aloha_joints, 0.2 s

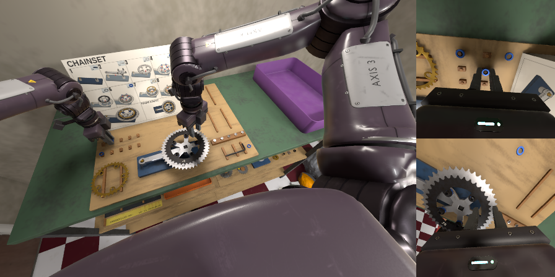R joints 118 25 -115 105 -71 21 133, 457 -86 951, 0 0 -100, 58 -81 0, 31. L joints 108 32 -129 73 -66 23 41, 585 269 879, -1 -1 -100, 100 0 -1, 17. Torso joints 688. Base. Camera 124 -23 1387, 53 -19 -83, -33 -94 0
[1.888, 0.558, -2.252, 1.280, -1.151, 0.404, 0.712, 0.15, 2.052, 0.436, -2.007, 1.838, -1.240, 0.360, 2.315, 0.28, 0.688, 0.000, 0.000, 0.000]

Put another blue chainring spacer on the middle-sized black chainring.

[1.909, 0.559, -2.248, 1.288, -1.170, 0.409, 0.708, 0.00, 2.059, 0.443, -2.025, 1.820, -1.237, 0.360, 2.235, 0.28, 0.688, 0.000, 0.000, 0.000]
